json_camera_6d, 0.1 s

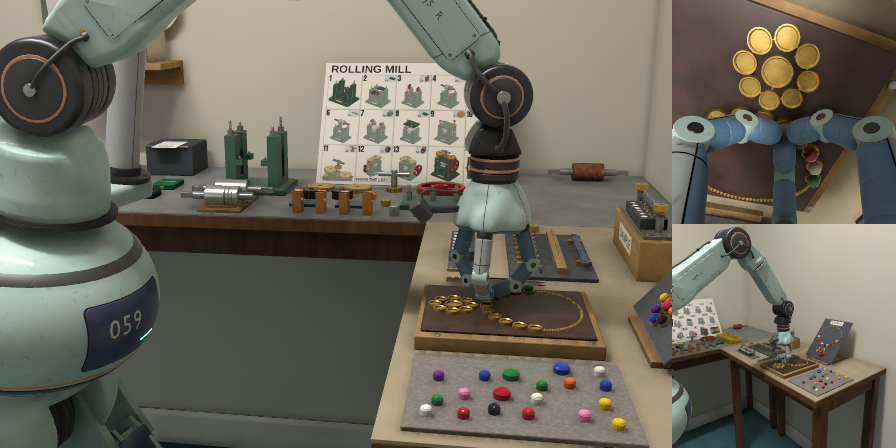R 192 91 1003, 1 97 25, 39 -23 89, 6, tips 0 -11 133, 10 6 133, -9 6 133. Camera 367, -1 -97 -25
{"arm": {"position": [0.192, 0.091, 1.003], "rotation": [-0.921, -0.090, 0.380, 0.390, -0.232, 0.891], "gripper": 0.006, "thumb": [0.000, -0.011, 0.133], "index": [0.010, 0.006, 0.133], "middle": [-0.009, 0.006, 0.133]}}

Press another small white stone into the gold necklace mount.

{"arm": {"position": [0.192, 0.098, 1.005], "rotation": [-0.921, -0.089, 0.380, 0.390, -0.232, 0.891], "gripper": 0.000, "thumb": [0.000, 0.000, 0.125], "index": [-0.004, -0.003, 0.121], "middle": [0.004, -0.003, 0.122]}}
